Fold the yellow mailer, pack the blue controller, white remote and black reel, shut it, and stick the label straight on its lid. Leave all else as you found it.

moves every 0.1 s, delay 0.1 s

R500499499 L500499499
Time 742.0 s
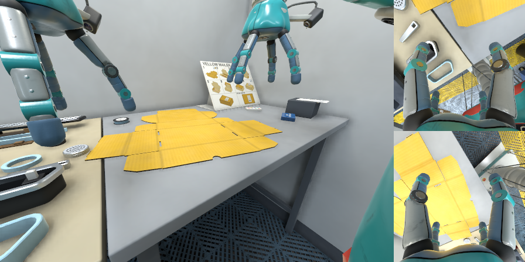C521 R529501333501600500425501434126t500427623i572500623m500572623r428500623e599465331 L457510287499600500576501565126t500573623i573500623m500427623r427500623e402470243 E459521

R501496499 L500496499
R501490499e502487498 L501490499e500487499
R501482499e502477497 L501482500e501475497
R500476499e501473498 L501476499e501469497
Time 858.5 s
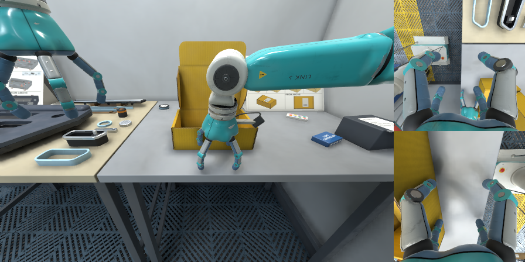C529 R509561331500599517430512430107t500440623i560500623m500560623r440500623e574497294 L436520311500600500429500571091t500552623i552500623m500448623r448500623e372478279 E500529

R502496517
R506492506
R515486494499500500500
R526479486498500500500
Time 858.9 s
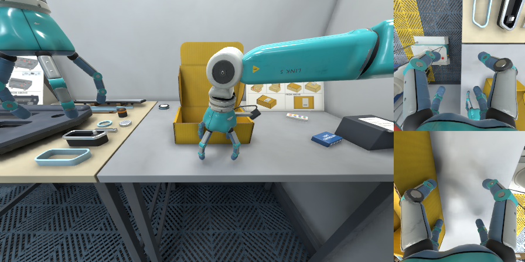C529 R511559336500599517430512430107t500440623i560500623m500560623r440500623e574496294 L436520311500600500429500571091t500552623i552500623m500448623r448500623e372478279 E500529

R539473488496500500500
R549470492493501500500
R556468495492501500500
R560468493492501500500
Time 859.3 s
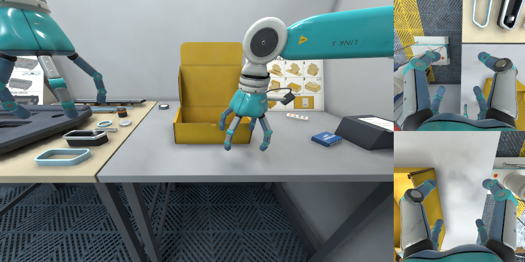C529 R532546331500600508429505430107t500440623i560500623m500560623r440500623e594489291 L436520311500600500429500571091t500552623i552500623m500448623r448500623e372478279 E500529

R563472488493502500500
R564479482495503500500
R564486476497505500500
R563491472499507500500
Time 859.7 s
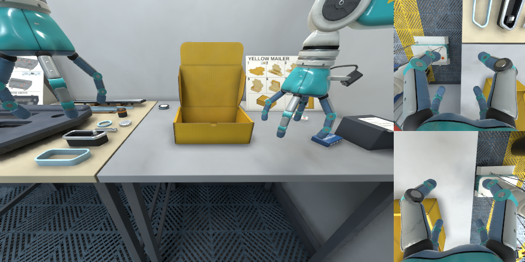C529 R559537324499600501426500433107t500440623i560500623m500560623r440500623e616482278 L436520311500600500429500571091t500552623i552500623m500448623r448500623e372478279 E500529

R563494470499508500500
R564496469499508500500
R564496469500507500500
R559496471500507499500
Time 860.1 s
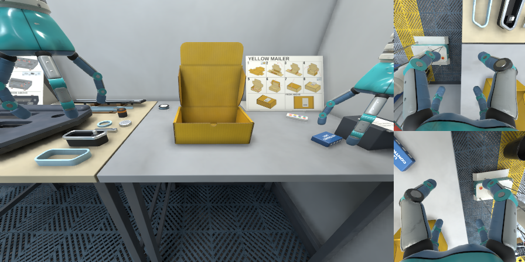C529 R587535310499600500419500442107t500440623i560500623m500560623r440500623e634474256 L436520311500600500429500571091t500552623i552500623m500448623r448500623e372478279 E500529

R536497481
R512498493
hold
hold
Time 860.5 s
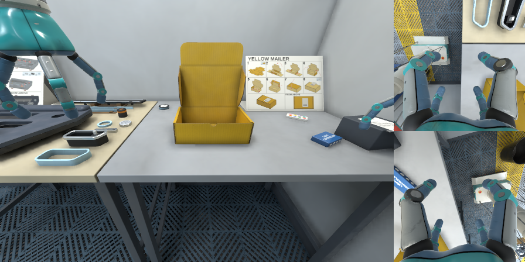C529 R596534306500600500417500445107t500440623i560500623m500560623r440500623e637470247 L436520311500600500429500571091t500552623i552500623m500448623r448500623e372478279 E500529

B501500499
B506500490
B514500473
R501500501500501500500 L501500502500501500500 B523499454
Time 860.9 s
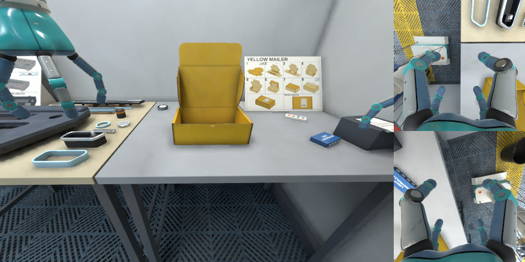C529 R596534306500600500417500445107t500440623i560500623m500560623r440500623e638470248 L436520311500600500429500571091t500552623i552500623m500448623r448500623e372478279 E500529

L502500502 B529498442
R501499500 B531497440
B530495448
B524493468
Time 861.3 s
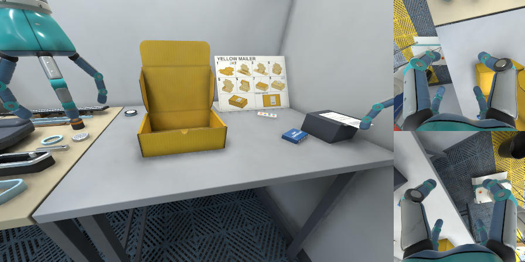C529 R596534306500600500416500446107t500440623i560500623m500560623r440500623e637470249 L436521312500600500430500571091t500552623i552500623m500448623r448500623e371478274 E500529

B515492492
R498498499 L498498497 B507490512
B505490523
B508491532
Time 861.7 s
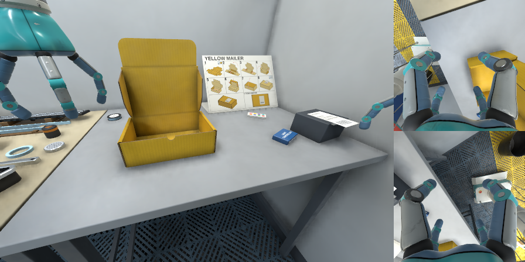C529 R596534306500600500416500445107t500440623i560500623m500560623r440500623e638470246 L436521311500600500430500571091t500552623i552500623m500448623r448500623e373478279 E500529

B513492547
R499500503 L499500501 B517493565
R498499502500499500500 L498499499500499500500 B520494580
B522496586
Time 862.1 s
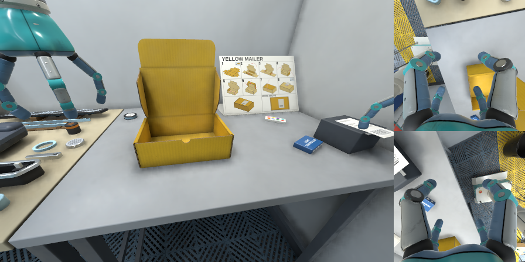C529 R596534306500600500416500445107t500440623i560500623m500560623r440500623e638470243 L435521311500600500430500571091t500552623i552500623m500448623r448500623e374478281 E500529

B523499587
B523501584
B520503575
B517505558
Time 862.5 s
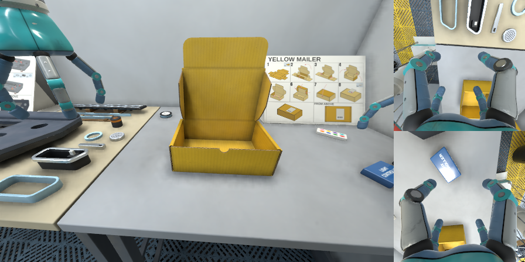C529 R595534306500600500417500445107t500440623i560500623m500560623r440500623e637470248 L435521311500600500429500571091t500552623i552500623m500448623r448500623e372478278 E500529

B514508537
R501499498 L501499500 B510510517
hold
R502498496 L502498498
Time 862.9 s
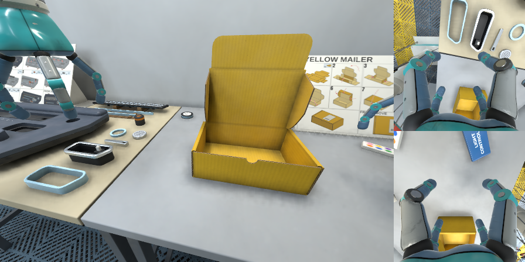C529 R596535306500600500417500445107t500440623i560500623m500560623r440500623e637470247 L436521311500600500429500571091t500552623i552500623m500448623r448500623e372478278 E500529

L501497497
R500498499
hold
hold
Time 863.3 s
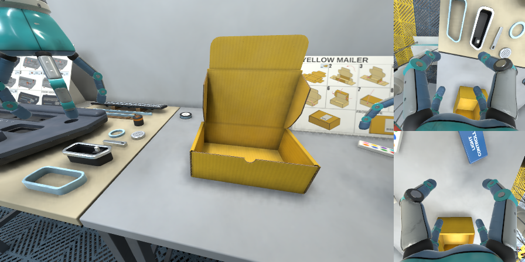C529 R596534306500600500417500445107t500440623i560500623m500560623r440500623e637470247 L436521311500600500429500571091t500552623i552500623m500448623r448500623e372478279 E500529

hold
hold
hold
R505500495500511500500 B500500500
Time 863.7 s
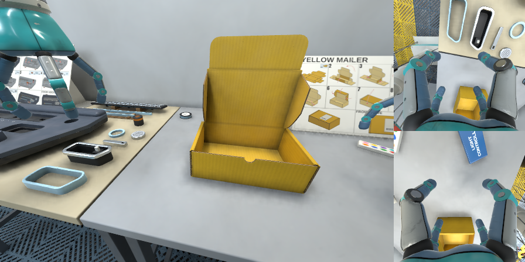C529 R596534306500600500417500445107t500440623i560500623m500560623r440500623e637470247 L436520311500600500429500571091t500552623i552500623m500448623r448500623e372478279 E500529

R510501489500522500500
R512501486500526500500
R512501488500526500500
R511502489499526500500
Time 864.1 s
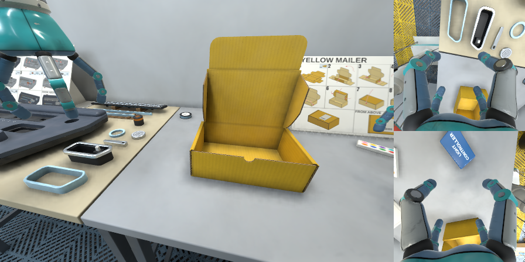C529 R601535301500600500403500477107t500440623i560500623m500560623r440500623e639467242 L436520311500600500429500571091t500552623i552500623m500448623r448500623e372478279 E500529

R511501488500526500500
R512501487500526500500
R513502487500526501500
R518505488499526501500
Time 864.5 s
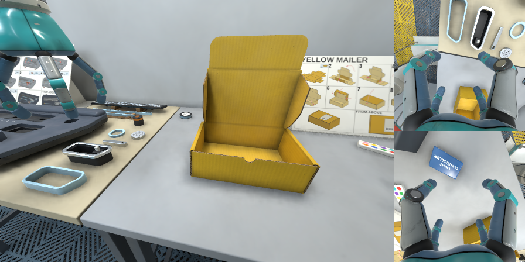C529 R605536297500600500401500511107t500440623i560500623m500560623r440500623e640464237 L436520311500600500429500571091t500552623i552500623m500448623r448500623e372478279 E500529

R526509488499526500500
R537517489500523500500
R543521491500519500500
R530515494500511500500
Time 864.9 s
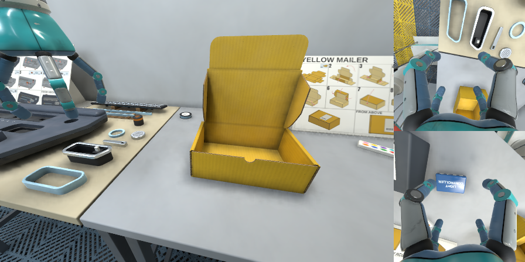C529 R620543292500600500413500549107t500440623i560500623m500560623r440500623e641460229 L436520311500600500429500571091t500552623i552500623m500448623r448500623e372478279 E500529

R511504498
hold
hold
hold
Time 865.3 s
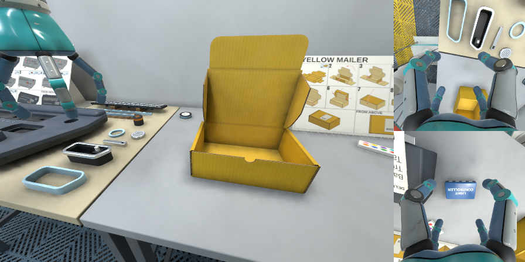C529 R623545291500600500414500551107t500440623i560500623m500560623r440500623e641460228 L436520311500600500429500571091t500552623i552500623m500448623r448500623e372478279 E500529

hold
R499499499
hold
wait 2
R499515498t500506500i495500500m500495500r504500500
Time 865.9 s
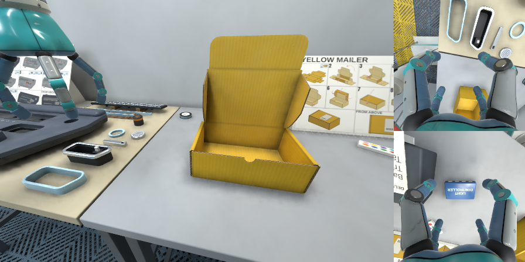C529 R623545291500600500414500551107t500440623i560500623m500560623r440500623e641460228 L436520311500600500429500571091t500552623i552500623m500448623r448500623e372478279 E500529

R497531498500501500500
R498534498i495500500r504500500
R499528499i495500500m500495500r504500500
R499523499t500501500i495500500m500495500r504500500
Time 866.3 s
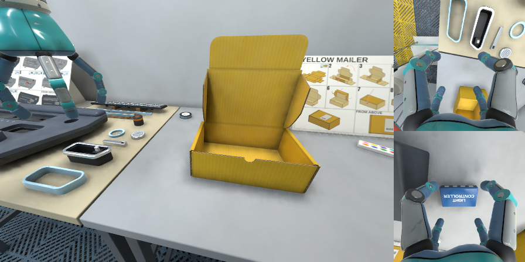C529 R622555291500600500415500552097t500445623i556500623m500556623r443500623e641465231 L436520311500600500429500571091t500552623i552500623m500448623r448500623e372478279 E500529

R500520499t500501500i495500500m500495500r504500500
R500512500t500503500i495500500m500495500r504500500
Rt500503500i495500500m500495500r504500500
R500499499t500504500i495500500m500495500r504500500
